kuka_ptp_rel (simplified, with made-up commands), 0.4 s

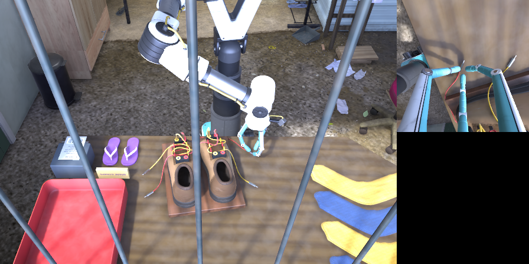R joints 94 19 -119 92 -88 62 -57, 467 1 831, -1 -1 -100, 62 -78 0, 15, tips 0 -14 199, 12 7 199, -12 7 199. Torso joints 399. Base. Camera 1298 -304 1835, -69 8 -72, 14 99 -2

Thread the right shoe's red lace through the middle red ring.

PTP_REL {A1 0.46, A2 0.08, A3 -0.70, A4 0.96, A5 -0.12, A6 -0.92, A7 31.82}
GRIP(15.6)
